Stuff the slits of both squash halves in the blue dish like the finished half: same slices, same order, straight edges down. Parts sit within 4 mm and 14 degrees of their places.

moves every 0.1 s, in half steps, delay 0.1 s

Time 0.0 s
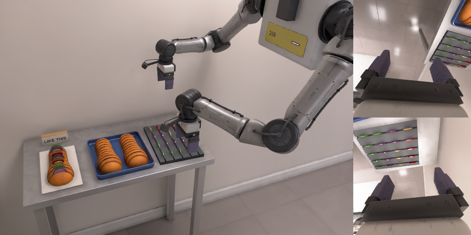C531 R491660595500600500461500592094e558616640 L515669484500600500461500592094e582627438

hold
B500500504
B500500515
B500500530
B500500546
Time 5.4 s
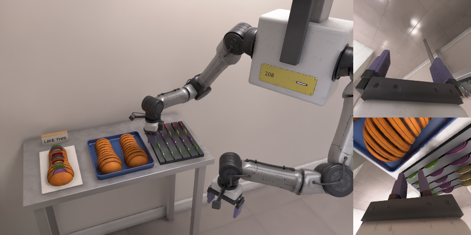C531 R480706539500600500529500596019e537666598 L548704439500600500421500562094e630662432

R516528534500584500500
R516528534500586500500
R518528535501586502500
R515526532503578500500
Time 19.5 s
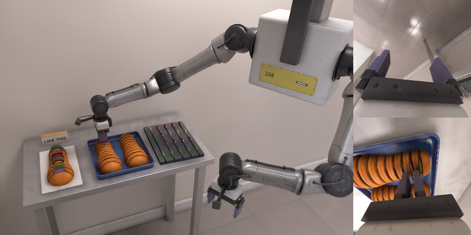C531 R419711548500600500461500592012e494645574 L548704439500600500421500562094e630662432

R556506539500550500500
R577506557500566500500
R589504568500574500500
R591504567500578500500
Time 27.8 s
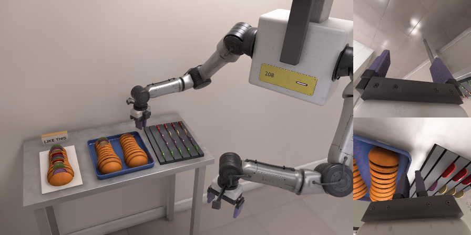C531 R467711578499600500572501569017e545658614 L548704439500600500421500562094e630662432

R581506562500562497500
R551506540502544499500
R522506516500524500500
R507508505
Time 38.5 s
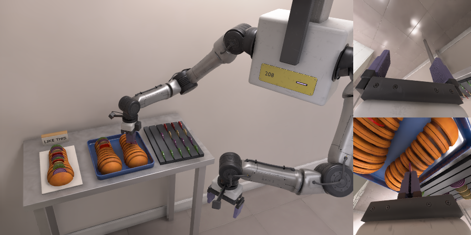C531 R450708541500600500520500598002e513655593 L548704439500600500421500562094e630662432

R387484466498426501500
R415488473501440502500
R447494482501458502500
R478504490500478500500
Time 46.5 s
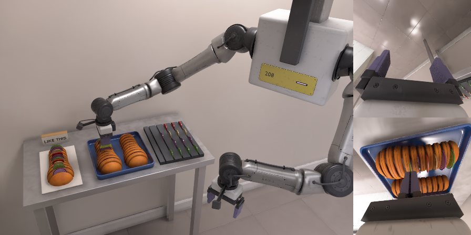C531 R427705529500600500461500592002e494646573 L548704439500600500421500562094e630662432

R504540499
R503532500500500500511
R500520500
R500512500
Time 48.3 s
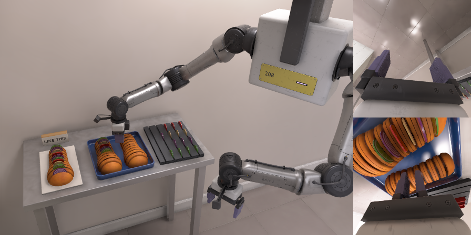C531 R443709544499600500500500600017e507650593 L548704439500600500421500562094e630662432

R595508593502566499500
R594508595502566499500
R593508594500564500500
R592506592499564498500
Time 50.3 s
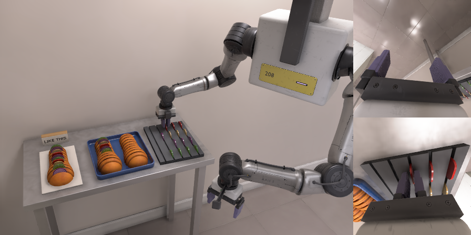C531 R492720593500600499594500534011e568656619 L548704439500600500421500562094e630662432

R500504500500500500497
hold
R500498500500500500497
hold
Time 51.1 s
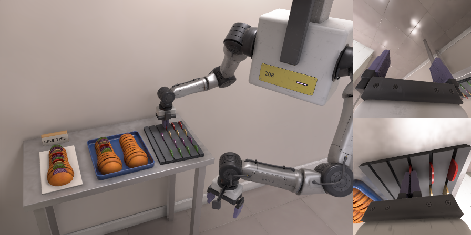C531 R492720593500600499594500534002e568656619 L548704439500600500421500562094e630662432

R495464494500494500500
R484474485500484500500
R463484461500470500500
R440484435500456500500e414494499
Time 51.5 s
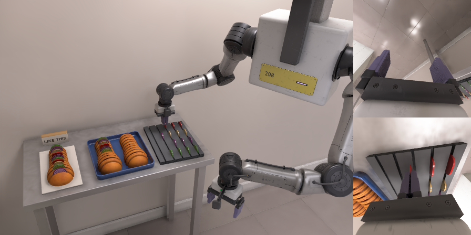C531 R489714589500600499590500544002e563655621 L548704439500600500421500562094e630662432

R425482417500448500500
R419480414500444500500
R421482413500442500500
R424482413500442500500
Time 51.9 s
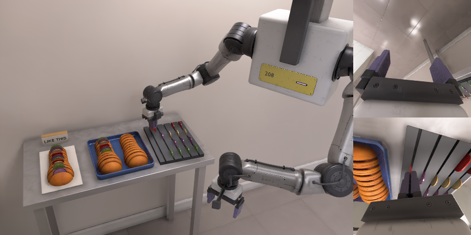C531 R473711572500600500566500575002e540653617 L548704439500600500421500562094e630662432

R421482413500444500500
R421482413500444500500
R421484413498444501500
R422484414498444501500
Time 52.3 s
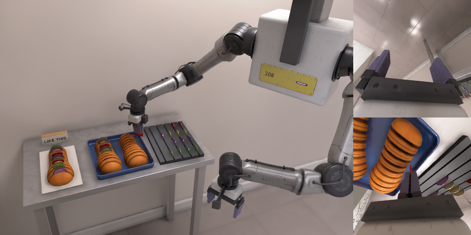C531 R458708556501600500535500594002e523652609 L548704439500600500421500562094e630662432

R422484414498444501500
R421484413500444500500
R422486411500444500500
R422486411498442501500
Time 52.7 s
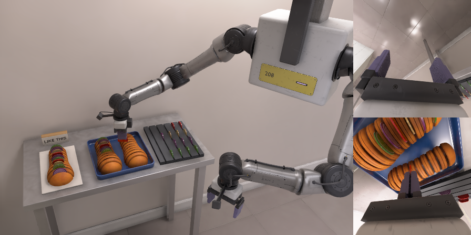C531 R440704536501600500490500599002e502648587 L548704439500600500421500562094e630662432

R434488425498450501500
R454494447501462502500
R475502471501476502500
R491508489
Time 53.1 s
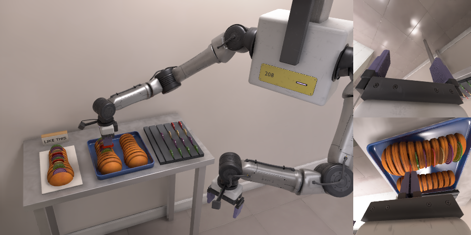C531 R429703524500600501462500593002e494645572 L548704439500600500421500562094e630662432

hold
hold
hold
hold
R499520498
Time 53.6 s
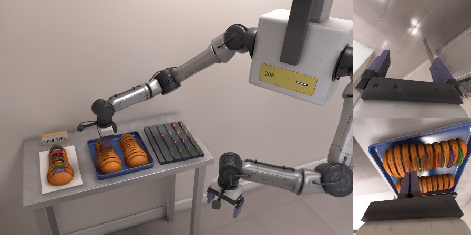C531 R429704524500600500461500592002e494646572 L548704439500600500421500562094e630662432

R499538498500498500500
R500542497
R500532500500500500511
R498520501
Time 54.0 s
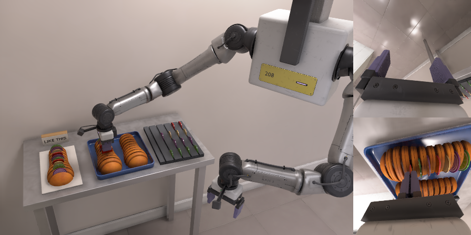C531 R429710524500600500460500592002e495647569 L548704439500600500421500562094e630662432

R500512500
hold
R500502500
hold
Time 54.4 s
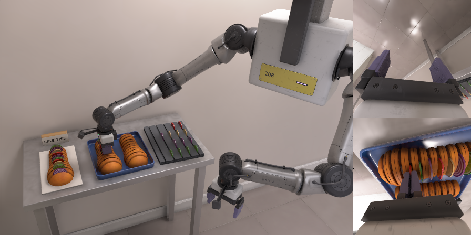C531 R429713523500600500461500592008e495648567 L548704439500600500421500562094e630662432

hold
hold
hold
hold
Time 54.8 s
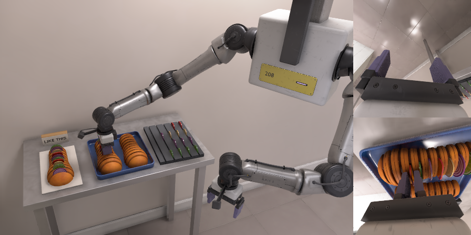C531 R429713524500600500461500592013e495648567 L548704439500600500421500562094e630662432

R500480500
R503464503500502500500
R512470511500512500500
R531492523499524498504
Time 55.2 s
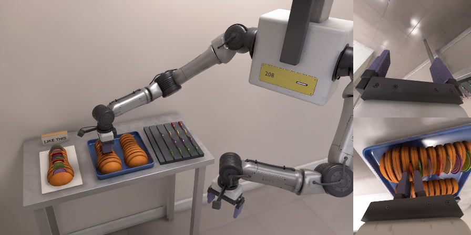C531 R429709524500600500461500592013e495647569 L548704439500600500421500562094e630662432

R561506545499542498500
R586508565500558500500
R598506576500564500500
R601506576500566500500
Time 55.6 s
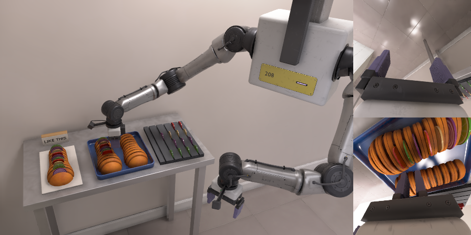C531 R443709534500600500494500600017e506651590 L548704439500600500421500562094e630662432

R601506576500566500500
R601508576499566498500
R601508576499566498500
R601508576502566499500
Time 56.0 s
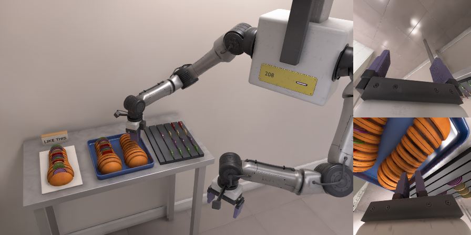C531 R464710550500600499540501592017e525653608 L548704439500600500421500562094e630662432

R600508575502564499500
R600508575500564500500
R600508575500566500500
R597508572499564498500
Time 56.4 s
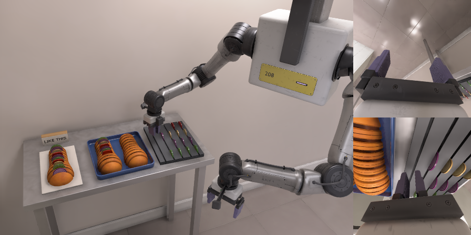C531 R482711563500600500573501568017e544656616 L548704439500600500421500562094e630662432

R573506553500550497500
R546504534502536499500
R519504515500518500500
R507508505500506500500
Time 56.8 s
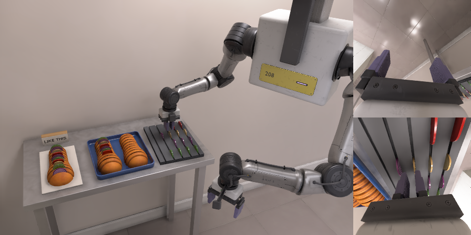C531 R498712575500600500593500536017e566657619 L548704439500600500421500562094e630662432

R500506500
hold
hold
hold
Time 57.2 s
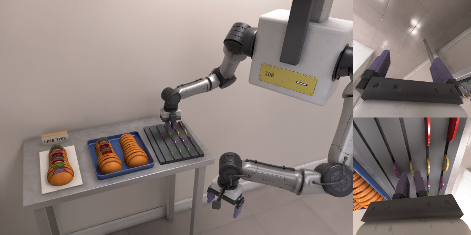C531 R499713575500600500594500534017e567657619 L548704439500600500421500562094e630662432

R500518500
R500534497500498500497
R500538497
R500528500
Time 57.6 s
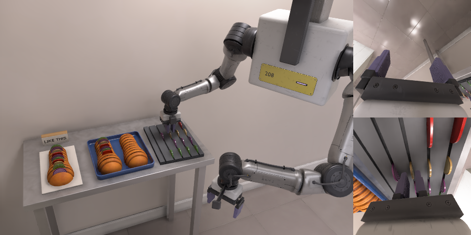C531 R499717575500600500594500534017e567658618 L548704439500600500421500562094e630662432

R500516503
R500508500
hold
hold
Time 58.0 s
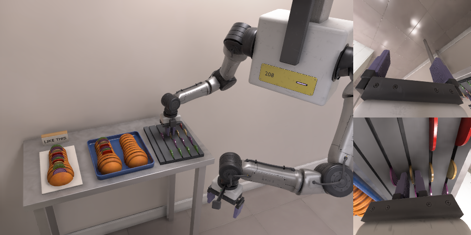C531 R499720575500600500594500535017e567659617 L548704439500600500421500562094e630662432

R500500500
R501500502500500500497
hold
R500500500500500500497
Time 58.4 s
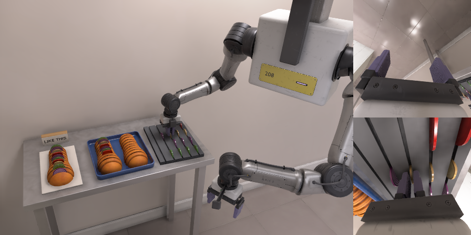C531 R499720575500600500594500534011e567659617 L548704439500600500421500562094e630662432

hold
R500500500500500500497
R500500500
R500498500
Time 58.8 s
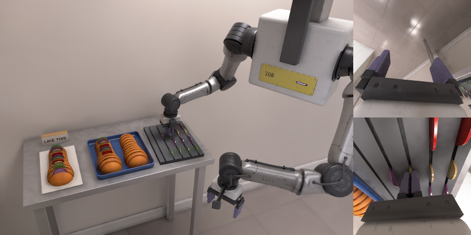C531 R499720575500600500594500534003e567659617 L548704439500600500421500562094e630662432

R500480500
R499464498e492488515
R486460491500490500507
R469464477500474500500
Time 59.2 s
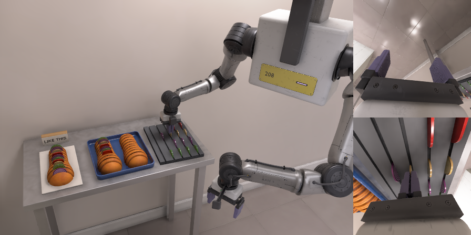C531 R498716575500600500594500535002e567658618 L548704439500600500421500562094e630662432

R440468449500456500500
R415470428500444500500
R402470418500436500500
R402472418500434500500
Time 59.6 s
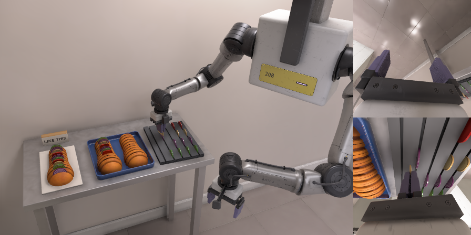C531 R485709564500600500577500564002e550656618 L548704439500600500421500562094e630662432

R403476420500436500500
R403480420498436501500
R403480417498436501500
R403480417498436501500
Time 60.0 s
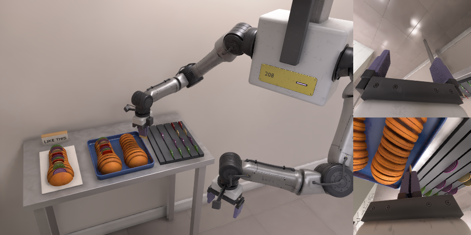C531 R465705547500600500540500592002e523653608 L548704439500600500421500562094e630662432

R402482418500436500500
R403484420500436500500
R403488417498434501500
R409492420498436501500
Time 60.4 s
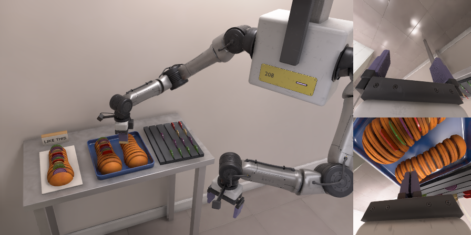C531 R444701530501600500494500600002e503648590 L548704439500600500421500562094e630662432

R430502439498448501500
R456510462498464501500
R483516483501482502500
R495512494501494502500
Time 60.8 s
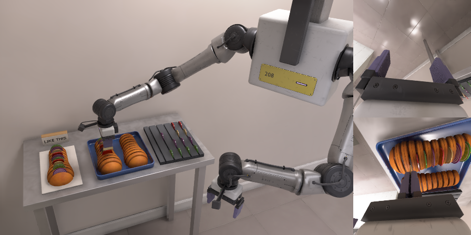C531 R431702520500600500462500593002e494645572 L548704439500600500421500562094e630662432

R500506497
R502502499
hold
hold
R502518499
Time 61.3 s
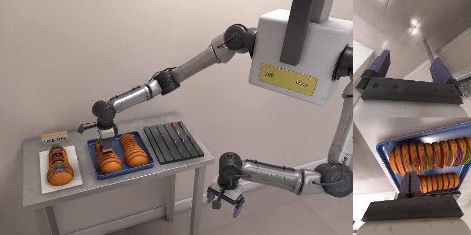C531 R431703519500600500461500592002e493645570 L548704439500600500421500562094e630662432

R503536500
R503540500
R500532500500500500510
R497520500
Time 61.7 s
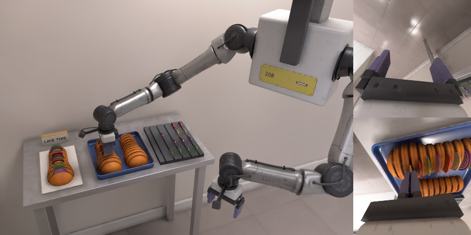C531 R431710519500600500461500592002e495648568 L548704439500600500421500562094e630662432

R500512500
hold
hold
hold
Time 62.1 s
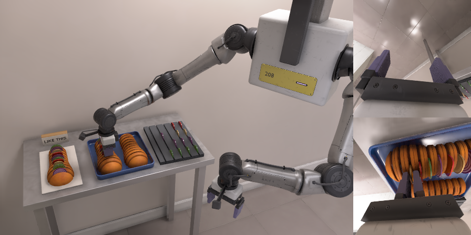C531 R431712519500600500461500592012e495648567 L548704439500600500421500562094e630662432

hold
hold
hold
hold
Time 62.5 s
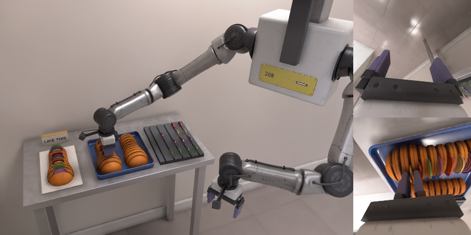C531 R431712519500600500461500592012e495648567 L548704439500600500421500562094e630662432

R500496500
R500480500
R501466502500502500500
R515474505500514500500
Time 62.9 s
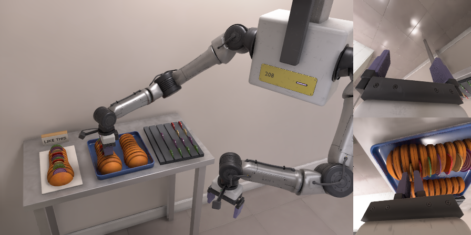C531 R431709519500600500461500592012e495648568 L548704439500600500421500562094e630662432

R535494509500528500505
R572508519500550500500
R600510526500566500500
R617510533499574498500
